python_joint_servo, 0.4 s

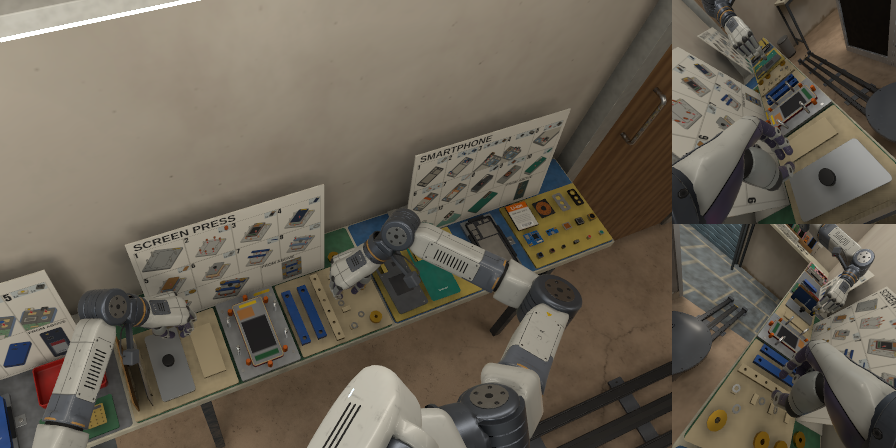R joints 48 55 -58 101 97 -67 -56, 477 -200 119, 0 0 -100, 0 100 0, 9, tips 15 29 124, 16 64 126, 6 43 74, -10 40 66, -21 40 59. L joints 45 41 -49 86 89 -75 -62, 536 176 92, 1 0 -100, 0 100 0, 9, tips 16 -36 123, 23 -59 124, 6 -60 124, -10 -40 65, -21 -39 59. Torso joints 814. Base. Camera -12 158 1404, 44 -27 -86, -40 -91 8
right.servo_j([0.835, 0.959, -1.012, 1.764, 1.692, -1.176, -0.985])
right.gripper.move(0.009)
right.move_thumb(0.015, 0.029, 0.124)
right.move_index(0.016, 0.064, 0.126)
right.move_middle(0.006, 0.043, 0.074)
right.move_ring(-0.010, 0.040, 0.066)
right.move_little(-0.021, 0.040, 0.059)
left.servo_j([0.789, 0.712, -0.863, 1.496, 1.559, -1.305, -1.080])
left.gripper.move(0.009)
left.move_thumb(0.016, -0.036, 0.123)
left.move_index(0.023, -0.059, 0.124)
left.move_middle(0.006, -0.060, 0.124)
left.move_ring(-0.010, -0.040, 0.065)
left.move_little(-0.021, -0.039, 0.059)
torso.move(0.814)
base.move(0.000, 0.000, 0.000)

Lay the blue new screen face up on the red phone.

right.gripper.move(0.010)
right.move_index(0.015, 0.065, 0.126)
right.move_ring(-0.010, 0.040, 0.065)
left.servo_j([0.818, 0.790, -0.836, 1.392, 1.648, -1.370, -1.227])
left.gripper.move(0.016)
left.move_thumb(0.015, -0.031, 0.124)
left.move_index(0.023, -0.062, 0.125)
left.move_middle(0.006, -0.063, 0.125)
left.move_ring(-0.010, -0.040, 0.066)
left.move_little(-0.021, -0.039, 0.060)
